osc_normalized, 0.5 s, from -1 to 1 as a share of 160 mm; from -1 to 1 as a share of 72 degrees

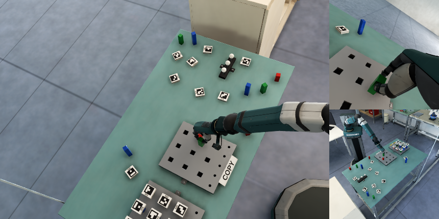R 546 508 125, -10 18 -98, 88 48 0, 7, tips 15 31 124, 15 61 125, 7 44 63. Base. Camera 120 678 1322, 47 -7 -88, -40 -90 -15

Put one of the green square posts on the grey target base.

[-0.262, 0.594, -0.157, 0.002, 0.002, 0.107, 1.00, 0.000, 0.000, 0.000, 0.000, 0.000, 0.000, 0.000, 0.000, 0.000, 0.000, 0.000, 0.000]
